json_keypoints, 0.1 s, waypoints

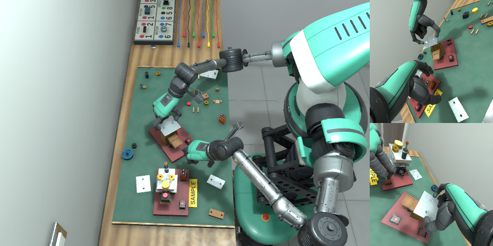R 579 35 134, -4 3 -100, 81 58 -1, 40, tips 16 10 114, 15 85 114, 6 45 63, -10 42 56, -22 42 51. L 459 178 124, 0 1 -100, -86 50 0, 63, tips 15 -7 124, 24 -86 125, 7 -85 125, -10 -40 66, -22 -39 60. Base. Camera 497 733 1157, 1 -57 -82, -100 -2 0
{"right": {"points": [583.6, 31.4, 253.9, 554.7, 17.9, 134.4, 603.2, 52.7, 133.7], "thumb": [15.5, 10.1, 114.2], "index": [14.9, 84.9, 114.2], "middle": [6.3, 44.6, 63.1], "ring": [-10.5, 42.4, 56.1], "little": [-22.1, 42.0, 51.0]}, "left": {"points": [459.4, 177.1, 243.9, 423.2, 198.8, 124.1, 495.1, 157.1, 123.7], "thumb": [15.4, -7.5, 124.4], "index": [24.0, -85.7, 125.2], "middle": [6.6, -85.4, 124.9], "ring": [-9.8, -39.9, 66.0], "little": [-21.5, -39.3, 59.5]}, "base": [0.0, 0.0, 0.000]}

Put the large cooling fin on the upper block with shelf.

{"right": {"points": [583.6, 31.5, 245.9, 560.8, 22.3, 126.3, 597.1, 48.3, 125.8], "thumb": [15.5, 22.3, 112.0], "index": [17.0, 70.3, 111.3], "middle": [6.3, 44.7, 63.1], "ring": [-10.7, 42.6, 55.7], "little": [-21.4, 41.2, 50.9]}, "left": {"points": [459.3, 177.1, 244.0, 422.8, 199.0, 124.2, 495.4, 156.9, 123.8], "thumb": [15.4, -7.6, 124.4], "index": [23.9, -85.9, 125.2], "middle": [6.6, -85.1, 124.9], "ring": [-9.8, -39.9, 66.1], "little": [-21.4, -39.4, 59.5]}, "base": [0.2, 0.3, 0.000]}
